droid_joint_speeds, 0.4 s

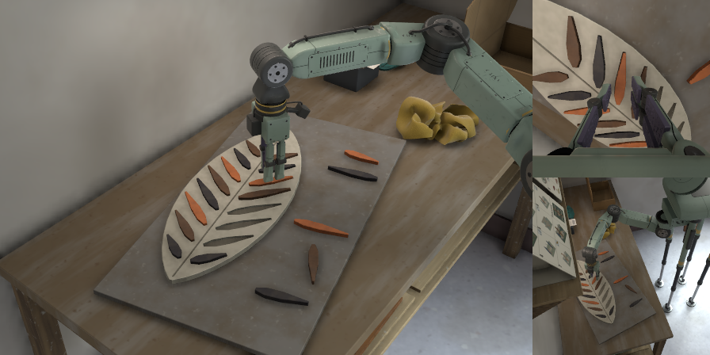R joints 25 105 -92 88 105 -89 -2, 752 192 65, 0 0 -100, -90 43 0, 32. Torso joints 618. Base. Camera -6 1050 917, 53 -59 -61, -74 -67 1

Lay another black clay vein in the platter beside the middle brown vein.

[0.35, -0.06, 0.20, 0.43, -0.06, -0.08, -1.29, 0.73, 0.001, 0.000, 0.000, 0.000]
